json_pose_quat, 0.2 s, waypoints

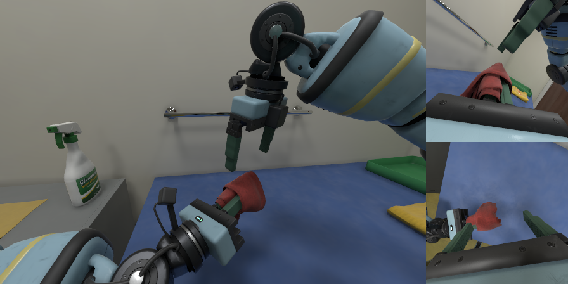R 554 -133 249, 17 6 -98, 56 -83 5, 110. L 523 -111 175, 56 -81 20, -82 -50 26, 5. Base. Head -8 18. Camera 265 -13 375, 94 -13 -31, -14 -99 0
{"right": {"position": [0.554, -0.133, 0.249], "rotation": [0.002, -0.951, -0.295, -0.091], "gripper": 0.110}, "left": {"position": [0.523, -0.111, 0.175], "rotation": [0.449, 0.594, -0.216, 0.632], "gripper": 0.005}, "base": [0.000, 0.000, 0.000], "head": [-0.140, 0.315]}

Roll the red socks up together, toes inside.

{"left": {"rotation": [0.649, 0.633, 0.018, 0.422], "gripper": 0.007}, "head": [-0.139, 0.323]}
